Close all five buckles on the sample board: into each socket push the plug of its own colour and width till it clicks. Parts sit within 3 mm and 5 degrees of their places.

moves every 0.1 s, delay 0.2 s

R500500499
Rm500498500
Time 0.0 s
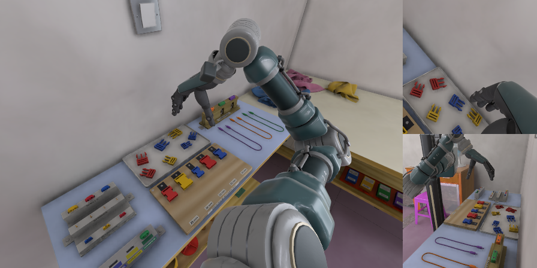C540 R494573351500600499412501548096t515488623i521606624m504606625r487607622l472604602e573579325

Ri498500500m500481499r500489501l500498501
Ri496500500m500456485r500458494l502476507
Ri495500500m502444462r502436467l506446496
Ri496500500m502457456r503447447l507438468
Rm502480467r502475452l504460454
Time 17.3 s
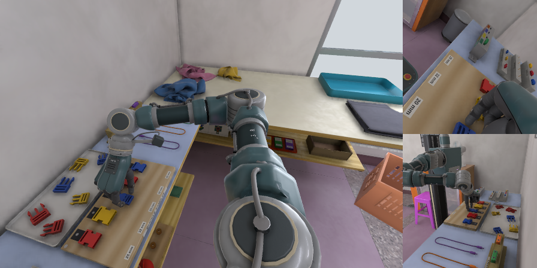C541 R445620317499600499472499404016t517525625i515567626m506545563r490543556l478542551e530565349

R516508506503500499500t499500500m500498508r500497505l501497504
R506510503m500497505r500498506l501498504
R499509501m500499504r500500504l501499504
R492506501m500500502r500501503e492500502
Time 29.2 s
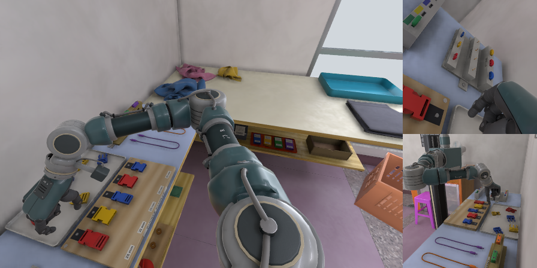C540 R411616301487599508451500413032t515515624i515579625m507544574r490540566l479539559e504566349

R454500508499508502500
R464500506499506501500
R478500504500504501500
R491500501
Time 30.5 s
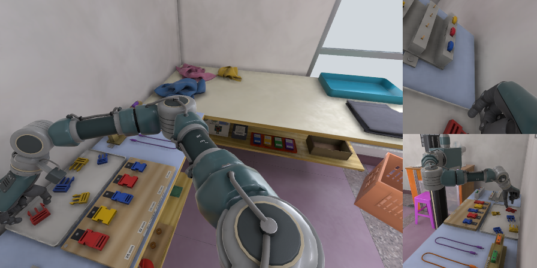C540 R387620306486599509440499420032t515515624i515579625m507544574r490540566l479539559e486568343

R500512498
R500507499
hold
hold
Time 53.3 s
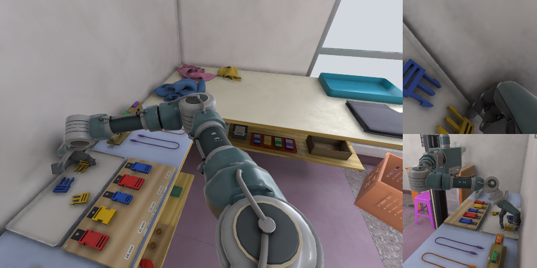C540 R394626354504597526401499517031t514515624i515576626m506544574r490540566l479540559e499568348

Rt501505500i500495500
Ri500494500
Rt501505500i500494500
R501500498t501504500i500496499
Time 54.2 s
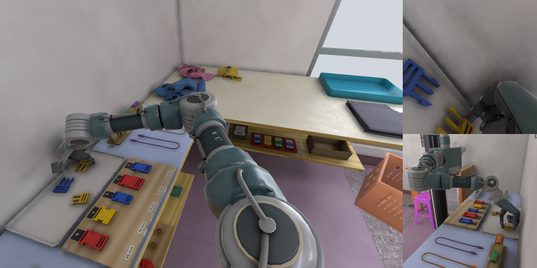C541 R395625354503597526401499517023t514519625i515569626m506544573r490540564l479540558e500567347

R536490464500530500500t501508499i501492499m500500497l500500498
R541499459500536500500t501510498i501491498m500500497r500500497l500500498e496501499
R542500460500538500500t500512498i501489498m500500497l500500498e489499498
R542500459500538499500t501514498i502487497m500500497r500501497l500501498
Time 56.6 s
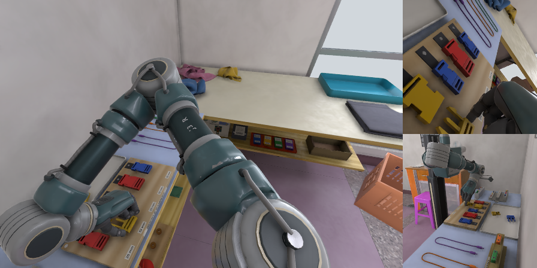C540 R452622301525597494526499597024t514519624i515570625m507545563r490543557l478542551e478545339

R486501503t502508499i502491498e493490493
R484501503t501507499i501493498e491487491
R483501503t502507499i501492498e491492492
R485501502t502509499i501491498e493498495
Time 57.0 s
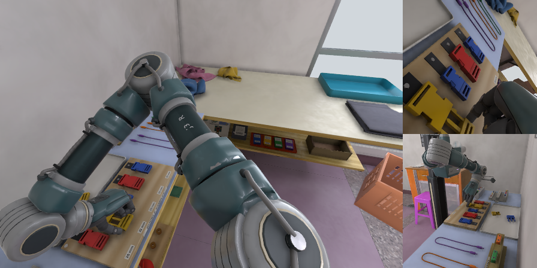C540 R448623303526596495525499597024t513519624i515569625m507545563r490543557l478542551e476541337

R491501501t503510499i502489498r500500499e496500497
Rt503512498i502487497e498500498
Rt503513498i502486497
Rt503515497i502484496m500500499
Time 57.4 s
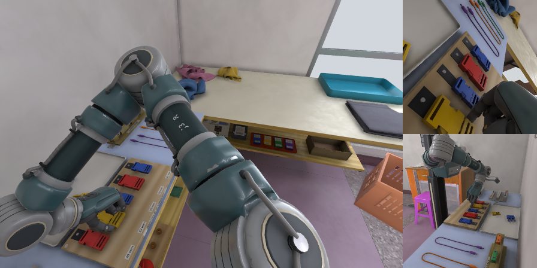C540 R442623304526596494525499597023t513519624i515570625m507545563r490543557l478542551e473538335

hold
Rt501507499i501492498
R500500499t500499500i501500500m500500501
R500499499i500501500m500500501
R500497498t500498500i500502500
R501493498500500500500t500498500i500502500
R501487498498500500500t500497500i500503500
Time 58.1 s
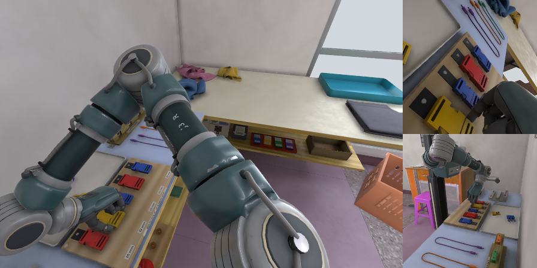C540 R442623304525597494525499597025t513518624i515570625m507545563r490543556l478542551e473538335

R505486492495501501500
R512489483491502502500t501500500i500504500m500499505r500499502l501498502
R515497477489503503500t502501500m500500506r500498506l501497503
R512503480488503503500m500500506r500499504l500498505
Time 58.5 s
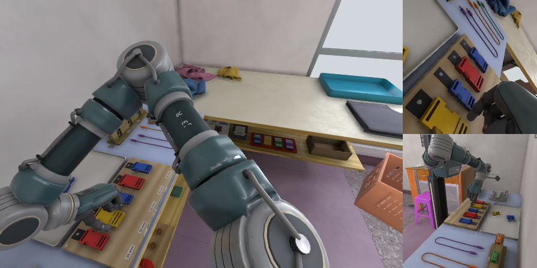C540 R442619303525596491526502597029t512515624i515574625m507545563r490543556l478542551e476536335

R506508487490503502500m500500505r500499503
R501509494494502502500i500501500m500499505r500500502l500500503
R495507499497501501500
R489504502r500500502l501500502
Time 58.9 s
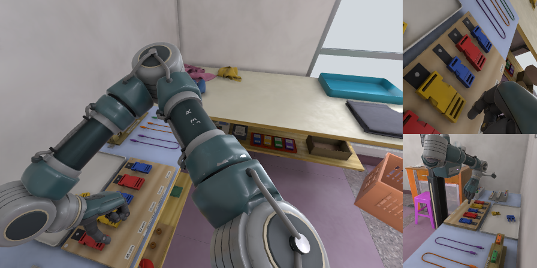C540 R447619295520595476529517594030t514516624i515576625m507545570r490541561l478539556e480538339

R485502503r500500502
R483501503i501500500l500500502
R483501504500500501500r500500502
R485501504
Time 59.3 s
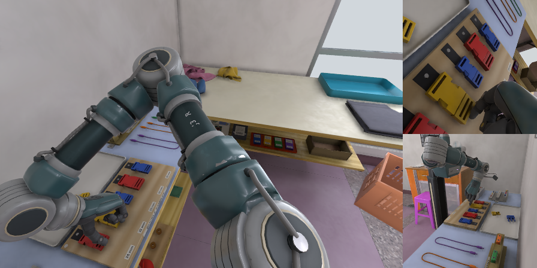C540 R444621296520594473530520593029t514516624i513577625m507544574r490541563l479539558e479540339

hold
Ri503498501r500499501
Ri504497501
R489501503t500497501i504500501
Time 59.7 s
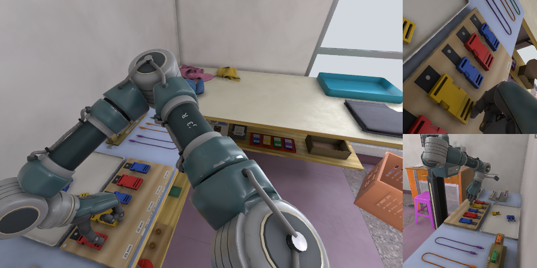C540 R441621297521594473533520592030t514516624i513579625m507544574r490541565l478539559e476540339

R498499501t501497500i505500500
R507496498
R509486498t501499500
R508473497i504500500e514483502
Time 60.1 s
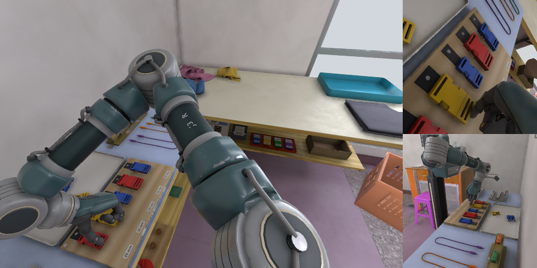C540 R442621296521594473533519592033t514514624i513580626m507544574r490540566l478539559e477540339

R513463495i501500500e517476501
R522459492i498501500e521467497
R524463493i497501500e522469496
R519471494e519474496
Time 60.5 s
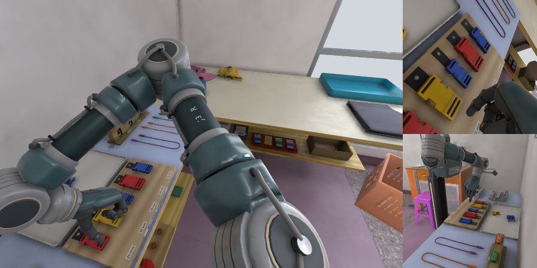C540 R447612295519594473531520593033t515513624i518579626m507544574r490540566l478539559e484534339

R511484496e511485497
hold
hold
hold
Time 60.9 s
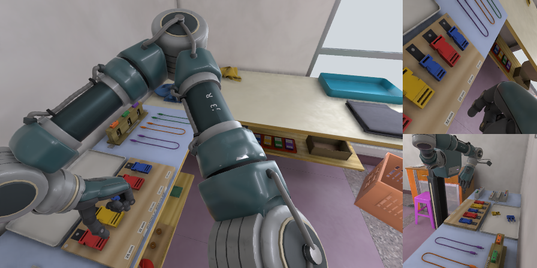C540 R453600293519594473530520593034t515513624i515580626m507544574r490540566l478539559e491523338

hold
hold
hold
hold
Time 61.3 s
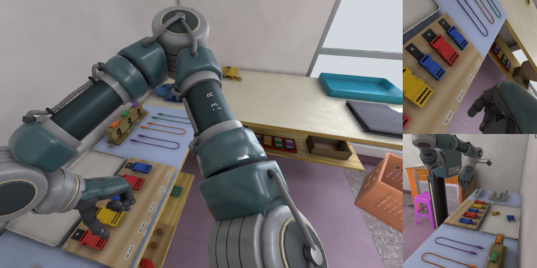C540 R454600293519594473530520593034t515513624i515580626m507544574r490540566l478539559e491523337

hold
hold
hold
hold
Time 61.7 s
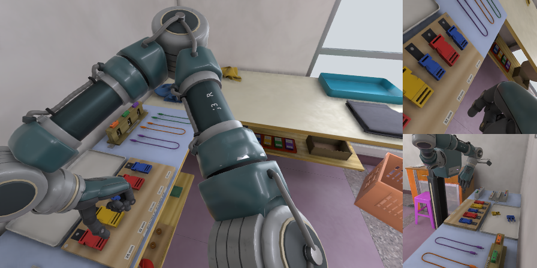C540 R454600293519594473530520593034t515513624i515580626m507544574r490540566l478539559e491523337

hold
hold
hold
hold
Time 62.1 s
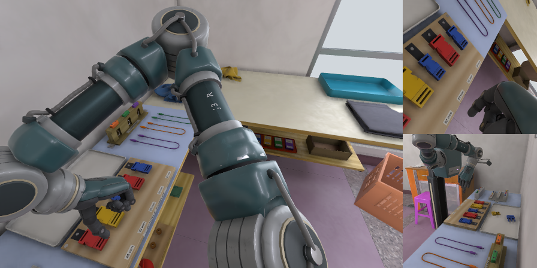C540 R454600293519594473530520593034t515513624i515580626m507544574r490540566l478539559e491523337

done
